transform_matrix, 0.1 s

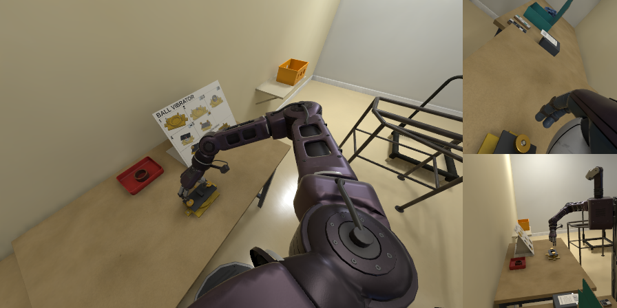R 409 -90 131, 0 0 -100, -8 100 0, 61, tips 13 3 104, 20 76 105, 5 76 105, -8 34 55, -18 33 50. Base. Head -34 49. Camera 116 -46 641, 54 -37 -75, -56 -83 0
matrix: -0.997 -0.081 0.001 0.409 -0.081 0.997 -0.004 -0.090 -0.001 -0.004 -1.000 0.131; gripper: 0.061; thumb: 0.013 0.003 0.104; index: 0.020 0.076 0.105; middle: 0.005 0.076 0.105; ring: -0.008 0.034 0.055; little: -0.018 0.033 0.050
base: 0.000 0.000 0.000
head: -0.600 0.849

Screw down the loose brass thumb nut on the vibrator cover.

matrix: -0.997 -0.082 -0.001 0.396 -0.082 0.997 -0.002 -0.126 0.001 -0.002 -1.000 0.155; gripper: 0.062; thumb: 0.013 0.002 0.104; middle: 0.005 0.077 0.105; little: -0.018 0.033 0.049
base: 0.000 0.000 0.001
head: -0.597 0.848
